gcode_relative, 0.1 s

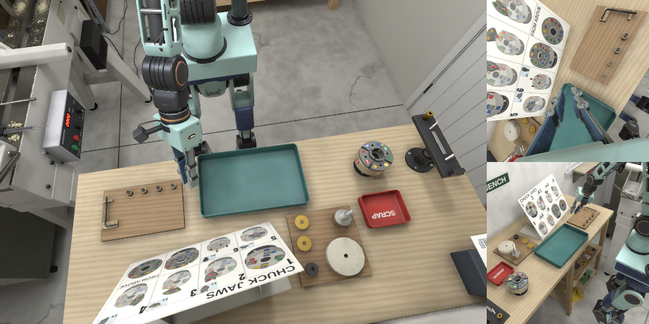R 479 -86 170, 44 -6 -90, -71 -64 -30, 17. Base. Camera 742 29 809, -41 5 -91, 16 99 -2

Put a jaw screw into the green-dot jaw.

G91 G1 X-3.3 Y-28.8 Z-7.4 A-1.2 B3.0 C1.9 S17.1
